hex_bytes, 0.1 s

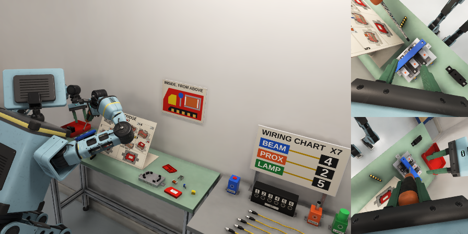R -499 720 1589, -43 84 34, -45 -52 72, 29. L -592 797 1704, 27 91 -33, -96 26 -7, 54. Base. Camera 979, 3 40 92, 100 -6 0

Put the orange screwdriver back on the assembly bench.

8218F089E7AC8767C4FFF81482273A88292767A828800800800
